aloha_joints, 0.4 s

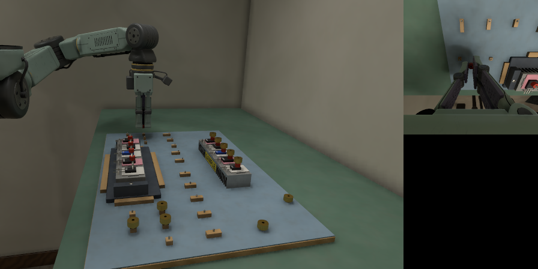R joints -64 101 71 127 69 98 -45, 581 -12 66, 0 0 -100, -37 -93 0, 9. Torso joints 570. Base. Camera 214 -783 292, 58 76 -29, 80 -60 5
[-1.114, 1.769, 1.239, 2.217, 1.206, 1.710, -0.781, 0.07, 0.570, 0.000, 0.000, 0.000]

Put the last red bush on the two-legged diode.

[-0.948, 1.885, 1.157, 2.259, 1.060, 1.670, -1.022, 0.05, 0.570, 0.000, 0.000, 0.000]
